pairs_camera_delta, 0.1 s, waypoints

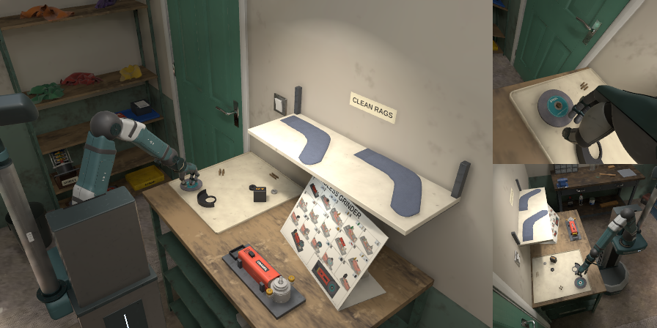R -259 87 1873, -3 82 57, 63 -43 65, 20, tips 15 30 124, 21 64 125, 4 64 125. Base. Camera 1139, -2 -84 -54

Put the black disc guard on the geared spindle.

position x=+0 y=+1 z=+0 rotation rx=-0.1 ry=-0.1 rz=+0.0 grip=+1 thumb thumb_x=+0 thumb_y=+0 thumb_z=+0 index index_x=+0 index_y=+0 index_z=+0 middle middle_x=+0 middle_y=+0 middle_z=+0 | base forward=-93 left=+0 turn_left=+0.2
